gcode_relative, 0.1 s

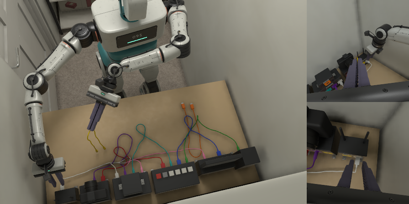R 622 -565 920, 39 -6 -92, -16 -99 0, 25. L 495 -331 1156, 64 -64 -43, -71 -70 -1, 3. Base. Camera 867 -264 2255, -33 18 -93, 37 93 5

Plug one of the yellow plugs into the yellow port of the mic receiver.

T2 G91 G1 X0.0 Y0.0 Z0.0 A0.0 B0.0 C0.0 S0.0
